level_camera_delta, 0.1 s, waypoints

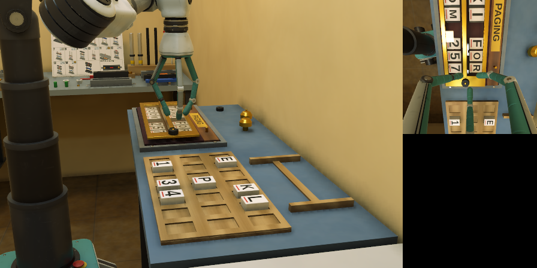R -62 279 1109, 0 100 1, 94 0 -33, 39, tips 0 -26 199, 22 12 199, -22 13 199. Base. Camera 360, 0 29 96, 100 0 0

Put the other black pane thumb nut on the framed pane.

R531494585500456500501t500500500i500500500m500500500 B500500500
